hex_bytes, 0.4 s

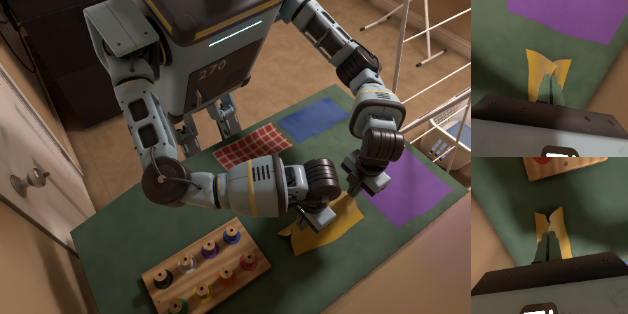R 172 735 317, 0 100 -1, -56 1 83, 2. L 328 748 418, 0 100 -1, 54 -1 -84, 2. Base. Camera 1645, 0 81 58, 100 0 0

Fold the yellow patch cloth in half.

8189AF71C800800800FEB7DC66769F800800800FEC800800800
